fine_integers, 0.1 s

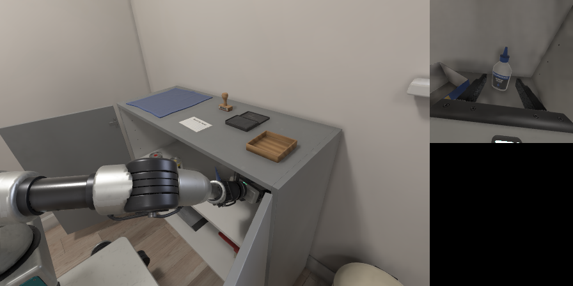R 792 -158 103, 90 -7 -44, -7 -100 0, 84. Camera 199 -533 730, 57 65 -51, 72 -69 -7
79238,-15783,10254,26291,-992,16479,8404

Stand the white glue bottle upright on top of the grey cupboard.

83597,-16139,8475,26387,-1083,16186,8404
